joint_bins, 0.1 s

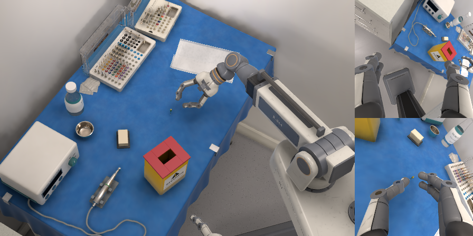R joints 75 77 31 49 -72 -35, 344 -588 97, 74 3 -68, 41 -82 41, 18, tips 0 -18 145, 12 17 146, -12 18 147. L joints -10 116 14 22 -91 91, 510 -10 350, 32 -44 -84, -32 -88 35, 126, tips 0 75 145, 12 -74 147, -12 -74 147. Torso joints 701. Camera 734 295 1682, -19 -45 -87, -96 28 7

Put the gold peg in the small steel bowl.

128 125 129 129 131 128 36 128 128 128 128 128 128 128 128 128 128 128 128 128 128 128 255 128 128 128 128 128 128 128 128 128 128
